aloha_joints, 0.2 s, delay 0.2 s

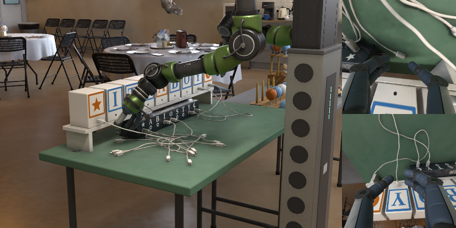R joints 2 -21 120 -39 -84 -88, 381 -299 992, 26 1 -97, 0 100 1, 22, tips 0 -20 146, 12 19 146, -12 19 147. L joints 9 -12 88 -40 -46 -73, 476 310 860, 49 -12 -87, 12 99 -7, 39, tips 0 29 146, 12 -28 147, -12 -27 147. Torso joints 813. Base. Camera -579 1659 1328, 52 -82 -24, -85 -53 -1
[0.161, -0.208, 1.528, -0.704, -0.809, -1.276, 0.31, 0.000, 0.029, 0.146, 0.012, -0.028, 0.147, -0.012, -0.027, 0.147, 0.035, -0.373, 2.103, -0.687, -1.470, -1.533, 0.17, 0.000, -0.020, 0.146, 0.012, 0.019, 0.146, -0.012, 0.019, 0.147, 0.813, 0.000, 0.000, 0.000]

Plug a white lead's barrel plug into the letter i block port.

[0.146, -0.169, 1.415, -0.788, -0.774, -1.049, 0.31, 0.000, 0.029, 0.146, 0.012, -0.028, 0.147, -0.012, -0.028, 0.147, 0.035, -0.373, 2.103, -0.687, -1.470, -1.533, 0.17, 0.000, -0.020, 0.146, 0.012, 0.019, 0.146, -0.012, 0.019, 0.147, 0.813, 0.000, 0.000, 0.000]
